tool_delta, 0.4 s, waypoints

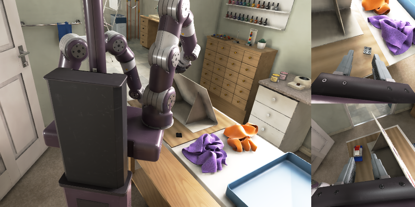R 111 421 1121, -28 67 69, 93 1 37, 41. L 96 641 1000, 75 66 1, 1 0 -100, 48. Base. Camera 1549, 3 49 87, 100 -5 0

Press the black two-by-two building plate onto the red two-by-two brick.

R500500501500500500500 L513523556497501503499 B500500500
